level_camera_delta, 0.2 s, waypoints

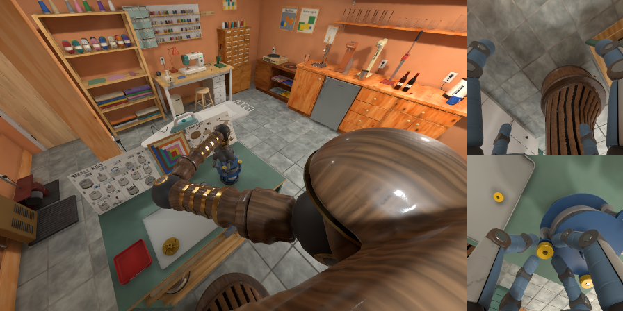R -58 781 653, 0 100 0, 90 0 44, 38, tips 0 -28 179, 28 0 179, 0 29 179, -28 0 179. L -464 925 -398, 0 100 0, -76 0 65, 195, tips 0 110 179, 110 0 179, 0 -110 179, -110 0 179. Base. Head -36 46. Camera 1791, 0 72 70, 100 0 0

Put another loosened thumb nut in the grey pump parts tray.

R500499500500549500499t500500500i500500500m500500500r500500500 L500500500
